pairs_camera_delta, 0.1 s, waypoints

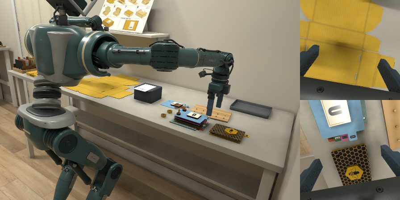R 273 37 952, -7 93 35, 56 -25 79, 110. L -273 -281 1397, 18 77 62, 81 24 -53, 110. Base. Camera 1251, 5 -93 -35

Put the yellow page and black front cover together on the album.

R: position x=+35 y=+46 z=-19 rotation rx=-0.1 ry=+0.8 rz=-0.3 | L: position x=+0 y=+1 z=+0 rotation rx=-0.5 ry=-0.2 rz=+0.2 | base forward=+0 left=+0 turn_left=+0.0
